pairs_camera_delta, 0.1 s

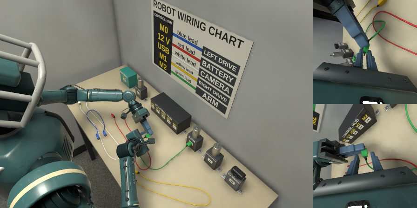R -53 162 1041, 32 -11 94, 50 87 -6, 34. L -33 143 1071, 50 87 -6, -36 27 90, 11. Base. Camera 954, 0 -72 -70

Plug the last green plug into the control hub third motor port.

R: position x=+4 y=-1 z=+13 rotation rx=+0.3 ry=+0.7 rz=+0.0 | L: position x=+0 y=+1 z=+0 rotation rx=-0.1 ry=+0.0 rz=+0.0 grip=-11
